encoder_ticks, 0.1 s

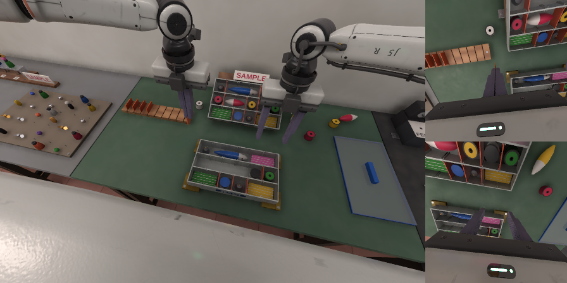R joints 97 22 -106 85 -74 83 -121, 461 -94 69, -16 0 -99, 1 -100 0, 67. L joints 108 35 -114 97 103 -75 58, 477 168 91, 0 1 -100, 0 -100 -1, 0. Torso joints 328. Base. Camera 139 15 484, 53 12 -84, 22 -98 0
3155,2302,846,3014,1210,2988,666,67,3272,2441,747,3155,3218,1196,2707,0,328,0,0,2048

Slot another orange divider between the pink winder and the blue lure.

3171,2360,824,3019,1189,2970,617,45,3271,2374,761,3172,3226,1207,2788,0,328,0,0,2048
